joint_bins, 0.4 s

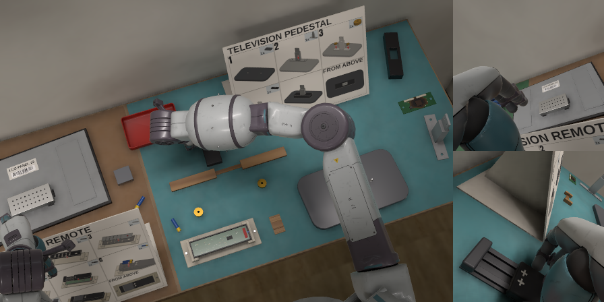R joints 142 25 -119 79 96 -105 158, 827 -214 5, -1 1 -100, -35 -93 -1, 30, tips 24 23 134, 24 93 136, 9 54 93. L joints 112 46 -27 106 60 -115 33, 741 330 336, 0 0 -100, -100 0 0, 119, tips 21 14 152, 30 -130 154, 6 -130 154. Torso joints 256. Base. Camera 156 164 1757, 32 -21 -92, -61 -79 -3

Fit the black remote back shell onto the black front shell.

128 128 128 128 128 128 128 43 128 132 128 129 124 128 128 128 128 128 128 128 128 128 128 128 255 128 128 128 128 128 128 128 128 128 128 128 128 128
